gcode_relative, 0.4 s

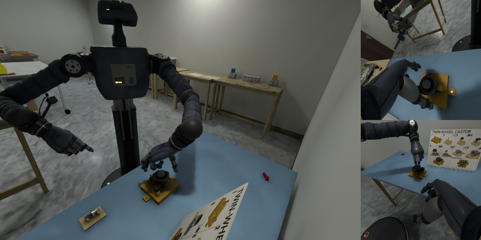R 395 -214 146, -31 53 -79, 87 50 0, 45, tips 15 5 124, 15 88 125, 6 43 74, -10 40 66, -21 39 59. L 588 45 102, 0 0 -100, 47 88 0, 96, tips 15 11 123, 23 -105 124, 6 -104 125, -10 -40 66, -22 -39 60. Base. Camera 1045 -106 549, -81 40 -44, 42 91 5

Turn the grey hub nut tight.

T2 G91 G1 X-0.8 Y0.3 Z-2.0 A0.0 B0.0 C12.0 S69.6
T2 M100 (thumb) 0.0 -18.4 1.7
T2 M100 (index) 0.5 16.2 1.0
T2 M100 (middle) -0.1 15.5 0.2
